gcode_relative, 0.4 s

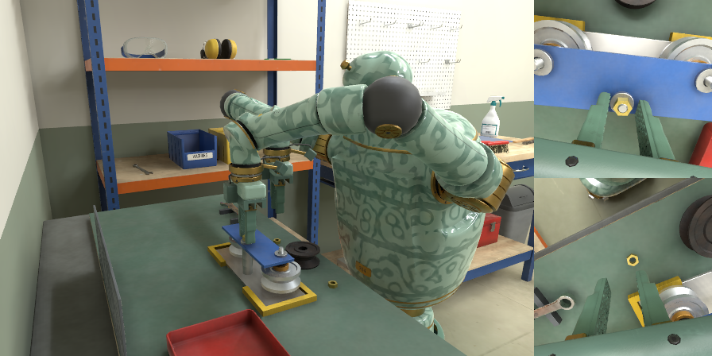R 351 -119 115, -1 1 -100, 22 98 0, 29. L 497 11 116, 0 0 -100, 13 99 0, 29. Base. Camera 822 716 446, -45 -85 -26, -88 47 0

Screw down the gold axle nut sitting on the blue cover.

T2 G91 G1 X0.0 Y-0.8 Z-0.3 A0.1 B-0.1 C37.9 S0.3
